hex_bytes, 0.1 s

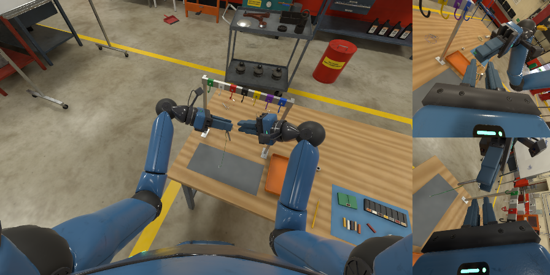R 133 525 418, -72 47 51, -23 -85 47, 13. L 79 519 417, 96 26 -10, 4 -49 -87, 24. Camera 901, 0 82 57, 100 0 0

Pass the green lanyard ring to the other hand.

82F80883D813807814DC7800800800800800800C92
